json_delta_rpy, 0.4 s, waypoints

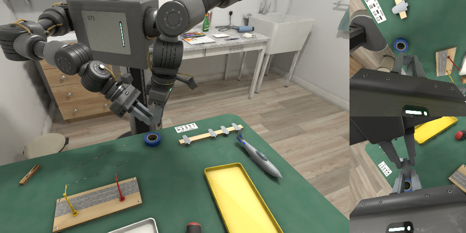R 422 321 124, -8 76 -65, 99 12 1, 17. L 419 353 139, 4 -16 -99, 99 12 2, 24. Camera 886 571 512, -76 -27 -59, -33 95 0

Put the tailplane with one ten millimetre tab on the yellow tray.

{"right": {"position": {"x": 0.4, "y": -0.9, "z": 0.6}, "grip": 0.37}, "left": {"position": {"x": -0.1, "y": 0.0, "z": -0.2}, "rotation": {"roll": 0.1, "pitch": 0.0, "yaw": 0.1}, "grip": 0.17}}
